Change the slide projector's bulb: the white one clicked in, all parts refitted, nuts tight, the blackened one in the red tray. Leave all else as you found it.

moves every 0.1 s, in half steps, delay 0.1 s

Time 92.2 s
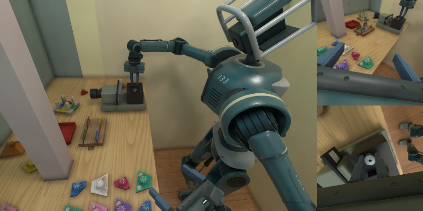C537 R473626468500600499599500511022e537577507 L512607310438526574578509562110e612625289

R501496503504390499500
R501496503504390499500
R499496502504390499500
R499496502505390497500e496494499
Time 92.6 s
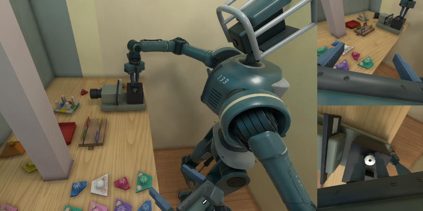C537 R473626468499600499559501581022e537577508 L512607310438526574578509562110e612625289

R499496502505390497500
R500496500503388499500
R500496500503396499500
R500494500503436499500
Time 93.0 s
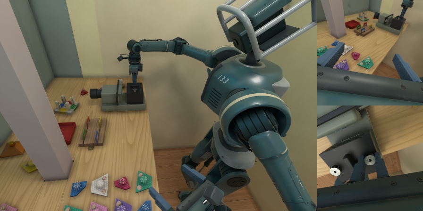C537 R473626468500600499481501598022e537577507 L512607310438526574578509562110e612625289

R500496500502478501500
R500496500502496501500
hold
R500500500500500500500
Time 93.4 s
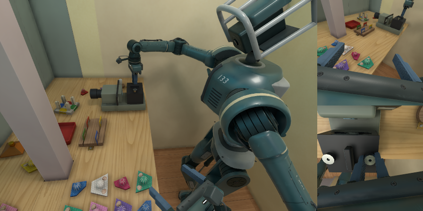C537 R473626468500600499462501593022e537577507 L512607310438526574578509562110e612625289

hold
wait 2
R500498500500498500512
R500496500502504501500
R500496500502544501500
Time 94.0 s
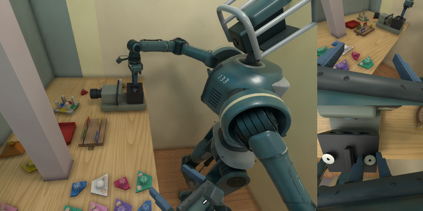C537 R473625468500600500463500593034e537577507 L512607310438526574578509562110e612625289

R500500500500586500500
R500502500499606502500
R500502500499610502500e503498503
R500500500499610502500
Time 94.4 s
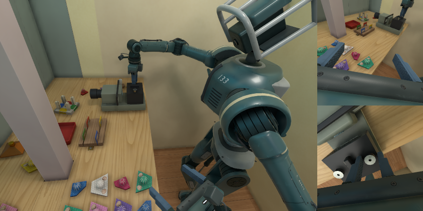C537 R473625468500600500534500594034e536577507 L512607310438526574578509562110e612625289

R500498500499610502500
R500500500499610502500
R500502500499610502500e500500500
R500502500497610501500
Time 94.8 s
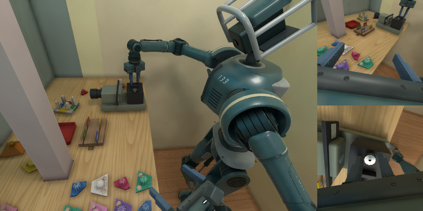C537 R473625468500600500592500539034e536578507 L512607310438526574578509562110e612625289

R500500500497612501500
R502500501500612500500e500498500
R500500500499610502500
R498500499499610502500
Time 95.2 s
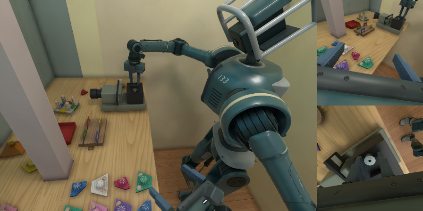C537 R473625468500600500591500458034e536578507 L512607310438526574578509562110e612625289

R500500500499610502500
R500500500499610502500e500500500
R500500500497610501500
R500500500497610501500
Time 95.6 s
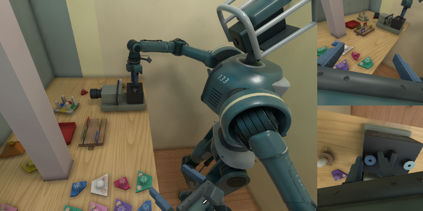C537 R473625468500600500530500405034e536578507 L512607310438526574578509562110e612625290

R500502500499610502500e498496499
R500502500499610502500
R501500498499610502500
R502500501497610501500
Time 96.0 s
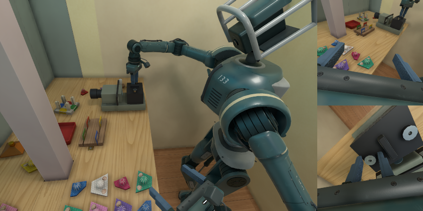C537 R473626468500600500451500413034e536579507 L512607310438526574578509562110e612625289

R500500500497610501500
R500500500499612502500e500500500
R500500500499612502500
R500500500499610502500
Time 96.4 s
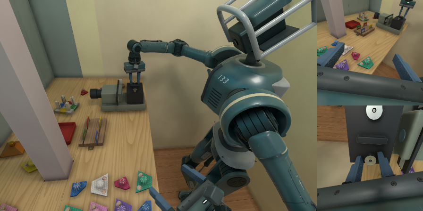C537 R473626468500600500402500478034e536579507 L512607310438526574578509562110e612625289

R500502500500610500500e502500501
R500500500499610502500
R500500500499602502481
R500500500499566502500
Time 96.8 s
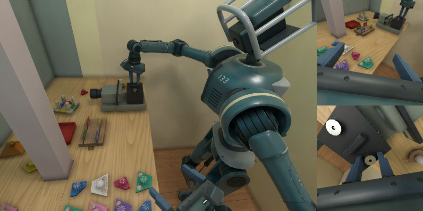C537 R473626468500600500417500555029e536580507 L512607310438526574578509562110e612625290

R500500500500520500500
R501498498500460500500
R500498500501412498500e498492499
R501498498501392498500
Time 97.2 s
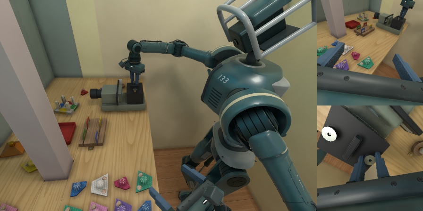C537 R473626468500600500407500536023e536580507 L512607310438526574578509562110e612625289

R501496498501390498500
R501496498501390498500
R501496498501390498500e498490499
R503496499501390496500
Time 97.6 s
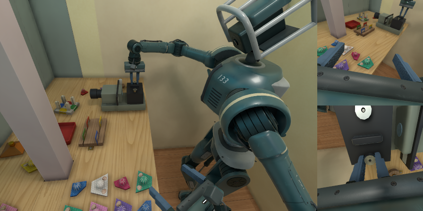C537 R473626468499600500410499456023e537579507 L512607310438526574578509562110e612625289

R503496499501390496500
R503496499501388496500
R503496499503388497500
R503496499503390497500
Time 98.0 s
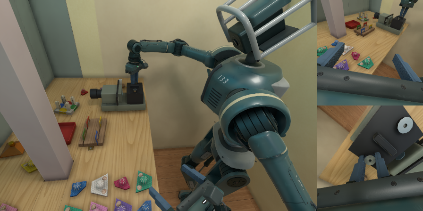C537 R473626468499600500472499404023e537579507 L512607310438526574578509562110e612625289

R502496501503390497500e500492500
R502496501503390497500
R502496501503390497500
R502496501503390499500
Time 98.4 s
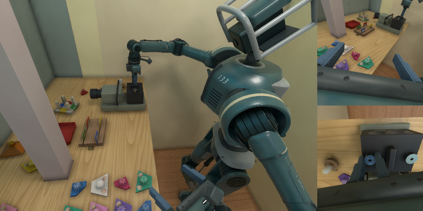C537 R473626468500600499552499414023e536579507 L512607310438526574578509562110e612625289

R502496501503390499500e500496500
R502496501503390499500
R502496501503390499500
R501496503503390499500e498492499
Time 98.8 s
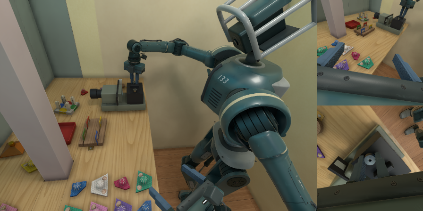C537 R473626468500600499598500480023e536578507 L512607310438526574578509562110e612625289

R501496503503390499500
R501496503503390499500
R501496503503388499500
R499496502503388499500
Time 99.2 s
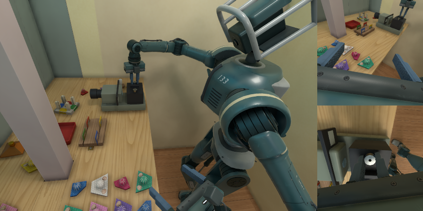C537 R473626468500600500581501559023e537578507 L512607310438526574578509562110e612625289

R499496502503390499500e498490499
R499496502503390499500
R499496502503390499490
R500496500503390499500
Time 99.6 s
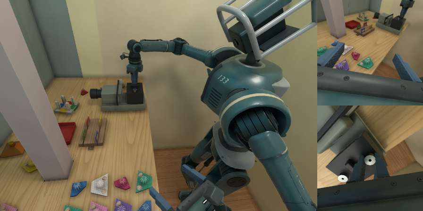C537 R473626468499600499511501599023e537577507 L512607310438526574578509562110e612625289

R500496500503398499500
R500496500503436499500
R500496500503476499500
hold
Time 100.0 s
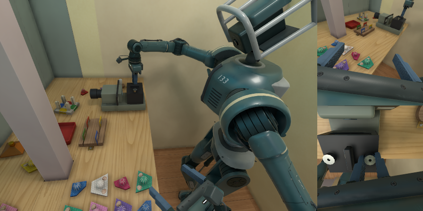C537 R473626468500600499462501593023e537578507 L512607310438526574578509562110e612625289

hold
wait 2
R500496500503498499511
R500496500502504501500
R500498500502544501500e498492499
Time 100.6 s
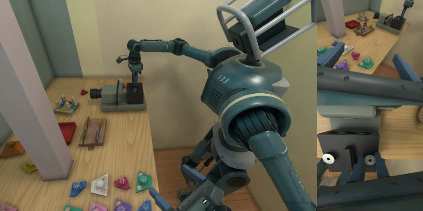C537 R473625468500600499462501592031e537578507 L512607310438526574578509562110e612625289

R502502501500588500500
R500502500500606500500
R500502500499610502500
R500502500499610502500e498496499
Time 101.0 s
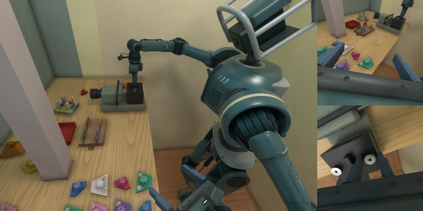C537 R473625468500600500524500597034e536578507 L512607310438526574578509562110e612625289

R502500501499610502500
R500500500499610502500
R500502500497610501500
R500500500497610501500
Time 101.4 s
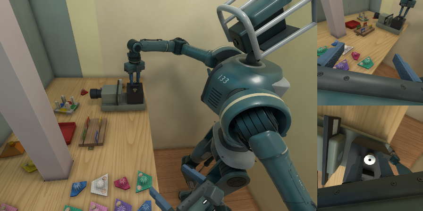C537 R473625468500600500588500548034e536578507 L512607310438526574578509562110e612625289

R500500500500612500500e500496500
R500500500500612500500
R500500500499610502500
R500500500499610502500
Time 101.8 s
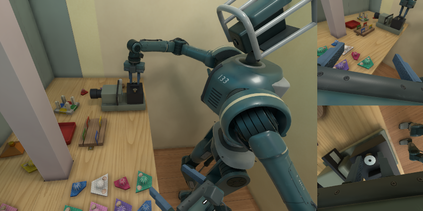C537 R473625468500600500594500467034e536578507 L512607310438526574578509562110e612625289

R500500500499610502500
R500500500499610502500e498494499
R501502498499610502500
R500500500499610502500
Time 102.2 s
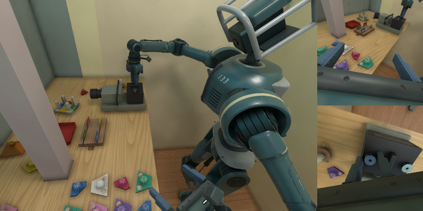C537 R473625468500600500540500408034e536578507 L512607310438526574578509562110e612625289

R500500500497610501500
R500500500497610501500
R500500500499610502500e500500500
R500502500499610502500
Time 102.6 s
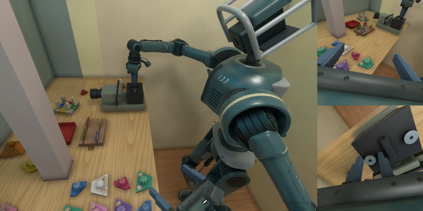C537 R473625468500600500460500408034e536579507 L512607310438526574578509562110e612625289

R500500500499610502500
R500502500499610502500e498496499
R500500500499610502500
R500498500497612501500
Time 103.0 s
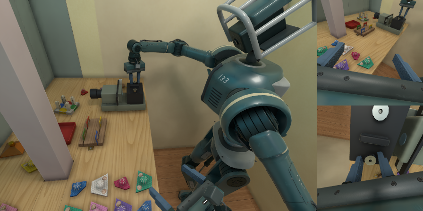C537 R473626468500600500405500468034e536579507 L512607310438526574578509562110e612625289

R500500500497612501500
R500502500499610502500
R500500500499602502481e500500500
R500500500500566500500
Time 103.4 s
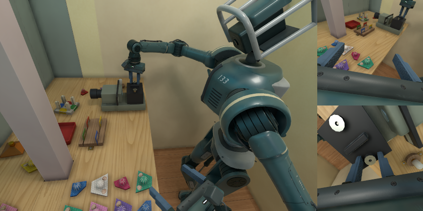C537 R473626468500600500412500548034e536580507 L512607310438526574578509562110e612625289

R500500500500518500500
R500500500500460500500
R500500500501414498500
R500498500501394498500
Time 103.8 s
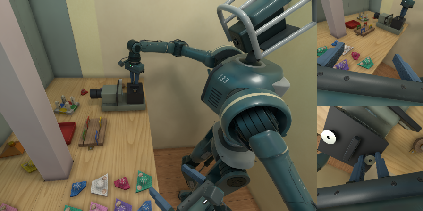C537 R473625468500600500411500545023e536580507 L512607310438526574578509562110e612625290

R500498500501390498500e498492499
R500498500501388498500
R502498501503388499500
R502498501503390499500
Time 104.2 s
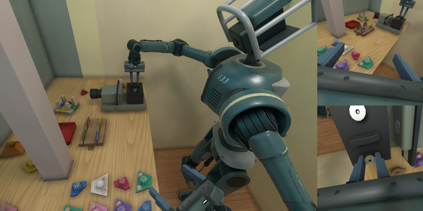C537 R473625468499600499406499465023e537579507 L512607310438526574578509562110e612625289

R502498501503390497500e500492500
R502498501503390497500
R502498501503390497500
R502498501503390497500
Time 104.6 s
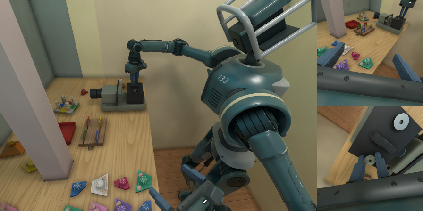C537 R473625468499600499462499407023e537579507 L512607310438526574578509562110e612625289

R502498501503390497500
R502498501503390497500e500492500
R502498501503390499500
R502498501503390499500
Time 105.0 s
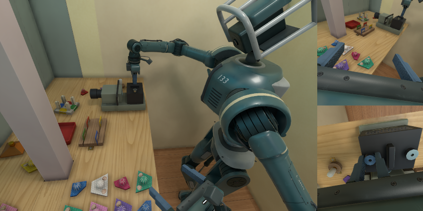C537 R473625468500600499542499409023e537578507 L512607310438526574578509562110e612625289

R502498501504388499500
R502498501504388499500
R502498501503390499500e498490499
R502498501503390499500
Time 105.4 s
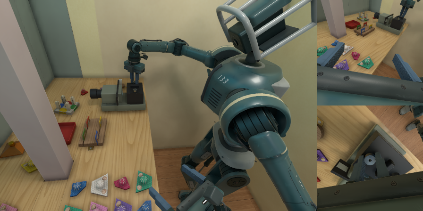C537 R473625468500600499596500470023e536578507 L512607310438526574578509562110e612625289

R502498501503390499500
R502498501503390499500
R502498501503390499500
R502498501503390499500
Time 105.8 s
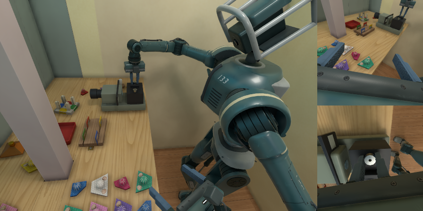C537 R473625468499600499587501550023e537578507 L512607310438526574578509562110e612625289

R502498501503388497500e500494500
R500498500503388497500
R500498500503390497500
R500498500503390499500
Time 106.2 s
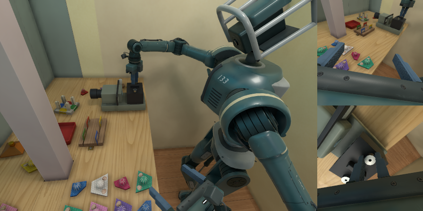C537 R473625468500600499521501598023e537578507 L512607310438526574578509562110e612625289

R500496500503398499500e498492499
R500496500503436499500
R500496500502476501500
hold
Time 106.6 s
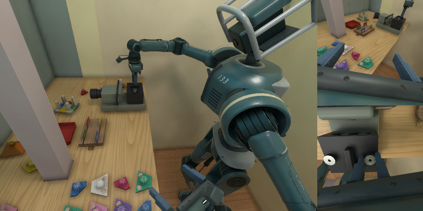C537 R473625468500600499463501593023e537577507 L512607310438526574578509562110e612625289

hold
R500500500500500500500
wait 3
R500498500502498501511
R500496500502504501500
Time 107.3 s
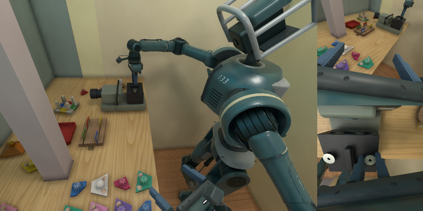C537 R473625468500600499462501593023e536577507 L512607310438526574578509562110e612625289

R500498500500544500500
R500500500499586502500
R500502500499606502500
R502502501499608502500e498500499
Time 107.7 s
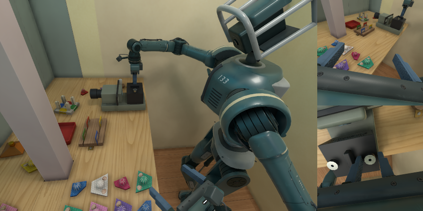C537 R473625468500600500503500600034e536578507 L512607310438526574578509562110e612625289

R500502500500608500500
R500500500499610502500
R500500500499610502500e503498503
R500500500499610502500
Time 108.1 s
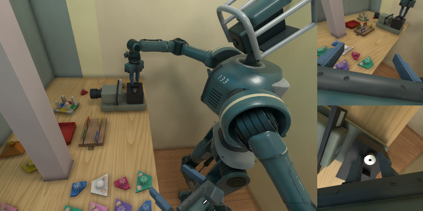C537 R473625468500600500575500566034e536578507 L512607310438526574578509562110e612625289

R500500500499610502500
R500500500497608501500
R500502500497608501500e498496499
R500502500499610502500
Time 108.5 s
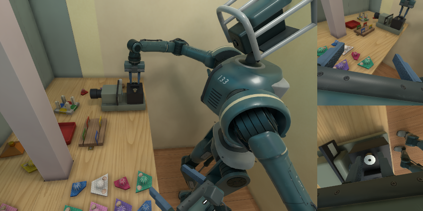C537 R473625468500600500600500490034e536578507 L512607310438526574578509562110e612625289

R500500500499610502500
R500500500500608500500
R499500502500608500500
R500500500499610502500e500500500
